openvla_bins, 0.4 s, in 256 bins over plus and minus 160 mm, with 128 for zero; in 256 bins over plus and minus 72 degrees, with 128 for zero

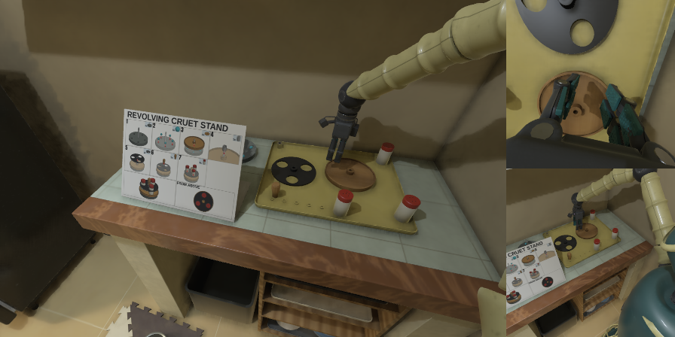R 314 -59 882, -1 76 65, 42 -58 69, 48. Base. Camera 596, 0 -77 -64

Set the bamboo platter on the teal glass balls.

167 151 109 128 128 128 109 128 128 128
